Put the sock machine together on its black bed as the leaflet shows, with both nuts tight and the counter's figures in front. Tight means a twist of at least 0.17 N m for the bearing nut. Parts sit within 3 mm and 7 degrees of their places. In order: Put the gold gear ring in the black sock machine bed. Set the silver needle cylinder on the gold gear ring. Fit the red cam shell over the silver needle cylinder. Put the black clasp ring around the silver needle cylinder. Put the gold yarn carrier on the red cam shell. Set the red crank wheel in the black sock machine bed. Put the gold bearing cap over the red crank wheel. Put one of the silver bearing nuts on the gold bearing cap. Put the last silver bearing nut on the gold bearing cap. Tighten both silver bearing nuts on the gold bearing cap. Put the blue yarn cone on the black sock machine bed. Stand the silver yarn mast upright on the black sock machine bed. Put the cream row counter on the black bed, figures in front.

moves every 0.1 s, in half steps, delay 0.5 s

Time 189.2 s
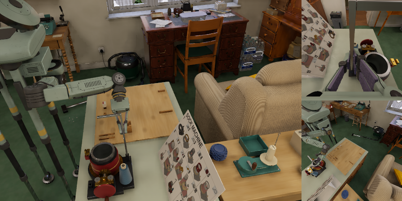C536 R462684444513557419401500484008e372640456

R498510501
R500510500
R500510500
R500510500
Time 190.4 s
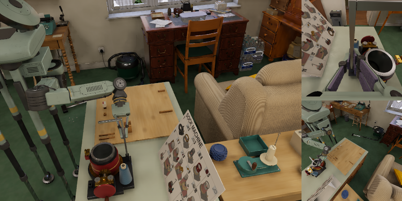C536 R462692444513557419401500484008e373643455

R500500500
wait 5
R500500500500500500514
R500500500500500500510
hold
hold
hold
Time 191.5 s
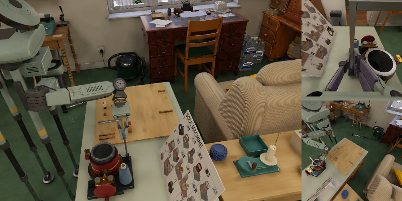C536 R462692444513557419401500484008e373644454

hold
hold
hold
R497484521500500500530
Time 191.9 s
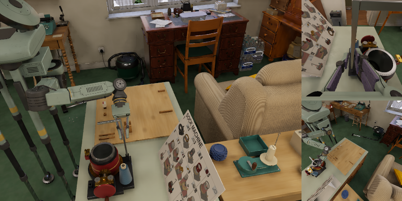C536 R462692444513557419401500484018e373644454

R494470547501500502500
R495464569504494505500
R498472580509488509500
R500488589512482516500
R503504596517476521500
R504514598517472521500
R503518596518470520500
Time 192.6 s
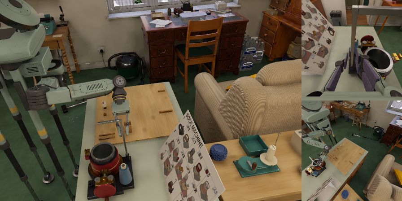C536 R461689449513557419401500484024e374642455

R503518596518470518500
R505518595517468516500
R505518595517466516500e524480517
R503518594516466515500e523476520
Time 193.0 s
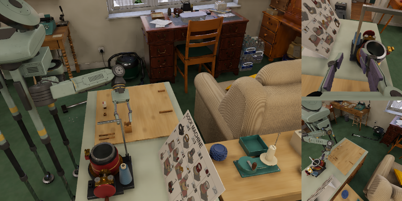C536 R461686469517566427405491469048e381640458

R503516596515466513500
R503516596514466511500
R503516596514464511500
R504516598513464509500
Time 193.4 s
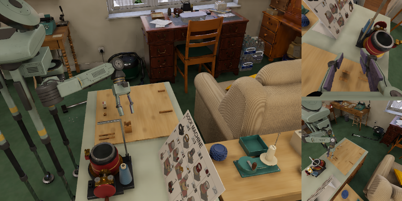C536 R462690490524577440417484447048e387639460

R503518596512464507500
R503518596512462506500
R503518594512462503500
R504520589512464503500
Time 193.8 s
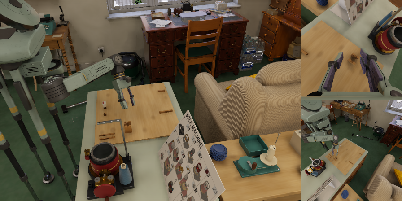C536 R463693509529584454434483427048e394639464

R503526576510472502500
R501528557505480502500
R500518533504488500500
hold
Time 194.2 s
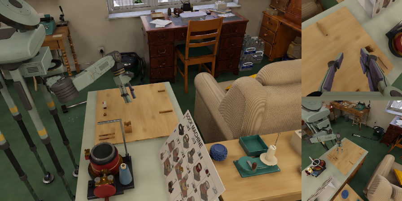C536 R463697530535589470457487411048e402643467

hold
R502500499500500500500
B499500500
B493498500
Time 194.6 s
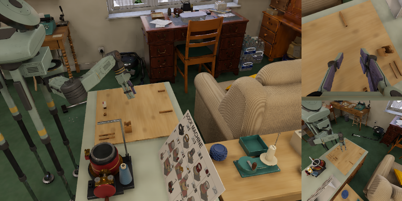C536 R464701543538591481473491404048e408646470

B481495500
B467492500
R495496498 B455489500
B446486500
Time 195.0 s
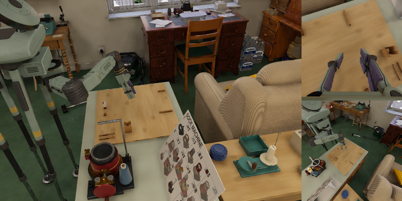C536 R464702545539591483476492403048e408647471

B441485500
B438484500
B438485501
B443486501
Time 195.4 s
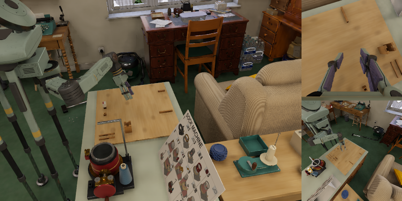C536 R455702541538591483475492403048e397647466

B451488500
B462490500
B476494500
B489497500
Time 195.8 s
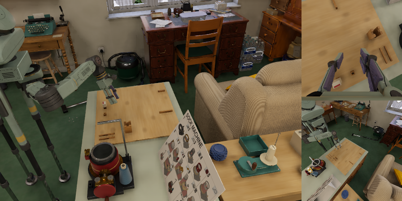C536 R431702530539591483475492403048e373647455

hold
hold
hold
hold
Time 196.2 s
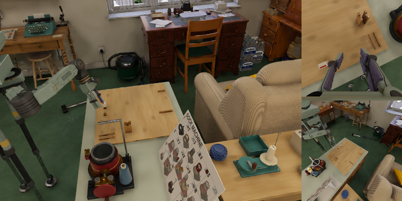C536 R414702523539591483476493403048e359647449

hold
hold
R500506520502494499500
R500510542502488499500
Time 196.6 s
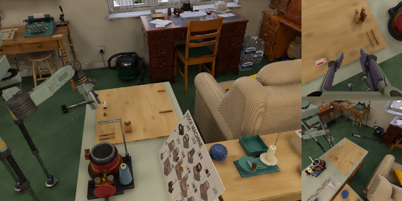C536 R412702522539591483476492403048e357647448

R501516562504480498500
R502518570505474497500
R503518572507470497500
R500518571507468497500
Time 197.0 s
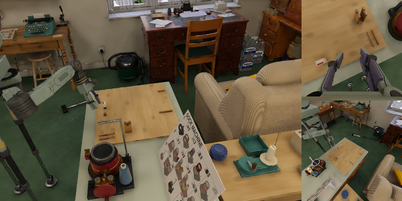C536 R412702522539591483476492403048e358647448

R501522572506468495500
R501524568506472493500
R501528553505480496500
R498530534503488496500
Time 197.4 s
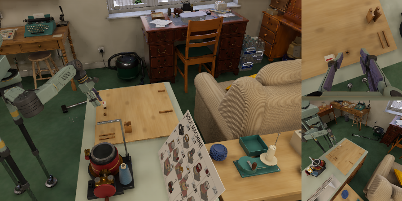C536 R413705535542590492491495401048e364650453

R500522518
R500508504502498499500
hold
hold
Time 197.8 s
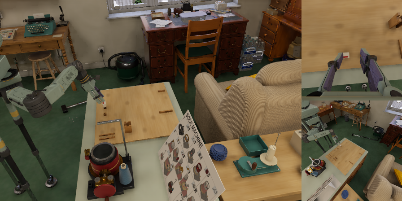C536 R413710550546589505512499401048e370654458

R500524500
R500546500500498500500
R499552498
R501542497
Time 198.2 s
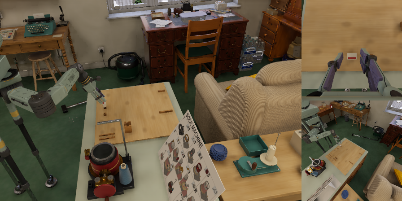C536 R413714553546588507516500401048e371656459

R500524500
hold
R500500500
hold
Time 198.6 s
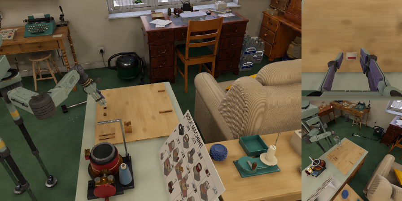C536 R413720553546588508517500401048e372659459

hold
hold
hold
R502500499
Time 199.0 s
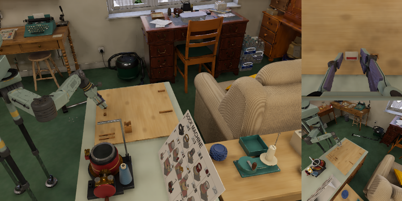C536 R413724553546588508517500401048e372661459

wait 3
R500500500500500500460
R500500500500500500460
R500500500500500500460
R500500500500500500460
R500500500500500500465
hold
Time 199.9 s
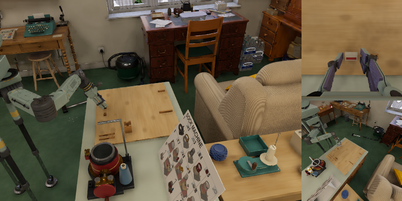C536 R413724553546588508517500401048e372661458

hold
hold
R500478500
R500452500
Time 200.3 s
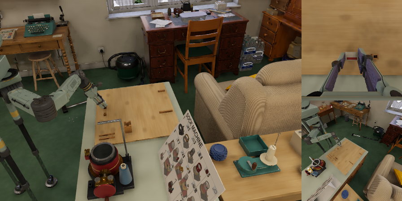C536 R413724553546588508517500401034e372661458

R500426496
R500416487
R502406472
R504404456
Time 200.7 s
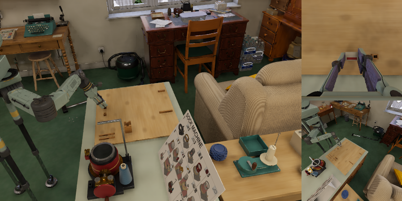C536 R413723553546588508517500401033e372660458

R505416436
R505428418
R506446406
R507462399
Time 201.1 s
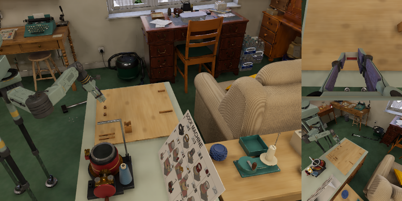C536 R413706550546588508517500401033e368652456

R508476392
R507486393
R508494390
R508496390e426538460
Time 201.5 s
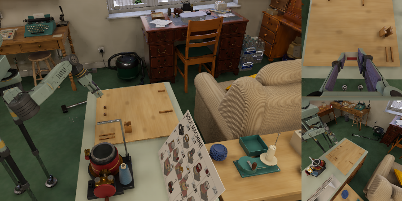C536 R414691536546588508517500401033e358649448

R508498390e432538468
R506498391
R507496388
R506496391499502498500
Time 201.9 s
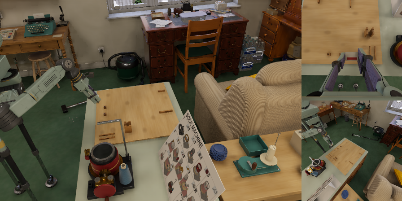C536 R416687511546588508517500401033e337654434

R507496393
R507496393
R508496390
R507498388
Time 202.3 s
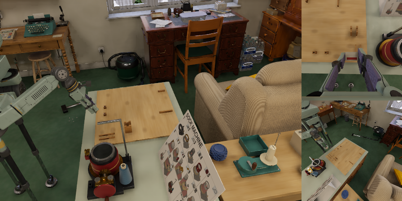C536 R417686488546588508517500401033e323662428

R507496388
R507496388
R508498390
R508502390
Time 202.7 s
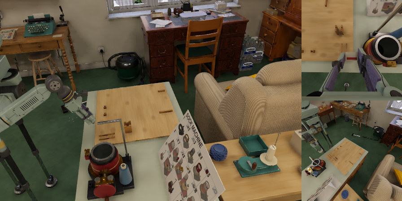C536 R418685465546588508517500401033e314666426

R507510393
R507522393
R505538398
R505552409
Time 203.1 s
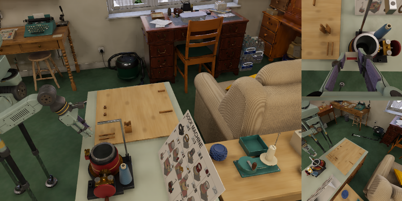C536 R420685441546588508517500401033e310668425

R506570424
R506584442
R503588463
R501582479
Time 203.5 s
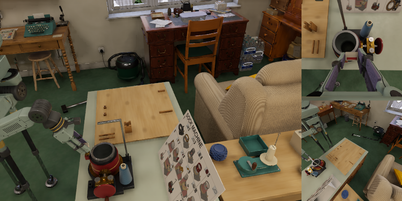C536 R421688422546588508517501401033e310669425

R500568491
R501550497
R501528502
R501510502
